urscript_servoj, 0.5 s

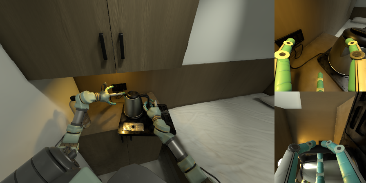R joints 42 -8 -61 74 -21 -26 -85, 609 261 146, 73 68 -1, -35 36 -86, 22, tips 0 -22 147, 13 4 149, -18 10 147. L joints 5 39 36 109 -138 82 -105, 516 509 184, 91 -16 -37, 4 -88 47, 142, tips 0 82 147, 71 -41 147, -71 -41 147. Torso joints 403. Camera 101 51 608, 71 45 -55, 53 -85 0
servoj([0.7259, -0.1390, -1.0568, 1.2934, -0.3683, -0.4494, -1.4868]) # right
rq_move(216) # right
set_thumb([0.000, -0.022, 0.147]) # right
set_index([0.013, 0.004, 0.149]) # right
set_middle([-0.018, 0.010, 0.147]) # right
servoj([0.0957, 0.6728, 0.6281, 1.9010, -2.4151, 1.4248, -1.8393]) # left
rq_move(0) # left
set_thumb([0.000, 0.082, 0.147]) # left
set_index([0.071, -0.041, 0.147]) # left
set_middle([-0.071, -0.041, 0.147]) # left
set_torso([0.403])

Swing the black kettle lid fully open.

servoj([0.7258, -0.1402, -1.0569, 1.2935, -0.3689, -0.4481, -1.4866]) # right
rq_move(255) # right
set_thumb([0.000, -0.010, 0.142]) # right
set_index([-0.006, -0.004, 0.138]) # right
set_middle([-0.002, 0.001, 0.139]) # right
set_thumb([0.000, 0.083, 0.146]) # left
